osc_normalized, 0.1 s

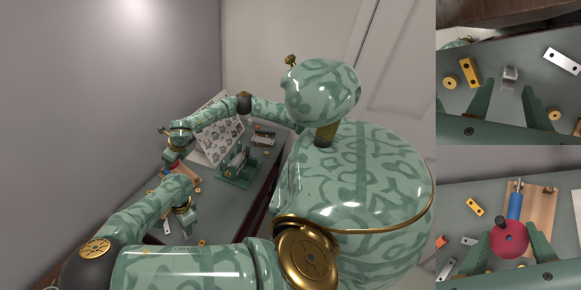R 606 -22 949, 41 -3 -91, 8 -99 7, 50. L 424 152 865, 0 0 -100, 91 -42 0, 41. Base. Camera 125 425 1514, 40 -69 -61, -88 -48 -3

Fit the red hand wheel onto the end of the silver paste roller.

[-0.063, -0.127, 0.001, -0.016, 0.093, -0.157, 0.33, 0.000, 0.000, 0.000, 0.000, 0.000, 0.000, 0.26, 0.000, 0.000, 0.000]
